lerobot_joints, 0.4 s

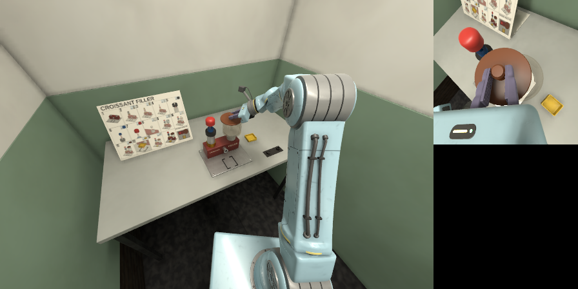R joints -7 30 -9 94 51 77 42, 625 163 249, 21 82 -53, 97 -25 0, 22. Torso joints 436. Base. Head 5 45. Camera 21 191 646, 70 6 -71, 8 -100 0
{"j1.pos": -7.1, "j2.pos": 30.0, "j3.pos": -9.5, "j4.pos": 94.4, "j5.pos": 50.9, "j6.pos": 76.9, "j7.pos": 42.3, "grip.pos": 31, "t1.pos": 436.0, "forward.pos": 0.0, "left.pos": 0.0, "turn_left.pos": 0.0, "pan.pos": 4.8, "tilt.pos": 45.2}

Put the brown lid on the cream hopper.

{"j1.pos": -5.7, "j2.pos": 33.7, "j3.pos": -9.3, "j4.pos": 89.1, "j5.pos": 49.2, "j6.pos": 79.2, "j7.pos": 42.5, "grip.pos": 0, "t1.pos": 436.0, "forward.pos": 0.0, "left.pos": 0.0, "turn_left.pos": 0.0, "pan.pos": 4.7, "tilt.pos": 45.2}
